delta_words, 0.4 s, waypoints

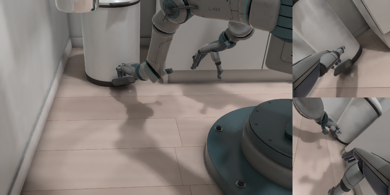R 236 527 1114, 0 100 0, -77 0 64, 93, tips 15 -10 122, 21 103 119, 4 105 123, -13 105 119, -28 101 98. L -47 604 1158, -22 91 35, 48 42 -77, 0, tips 65 -96 79, 23 -88 110, 5 -93 116, -14 -87 111, -33 -77 96. Camera 660, 1 50 86, 100 -2 0

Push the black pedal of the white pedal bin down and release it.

R right 0 L left 2 down 27 away 4 ccw 1i500500500m500500500r500500500l500500500
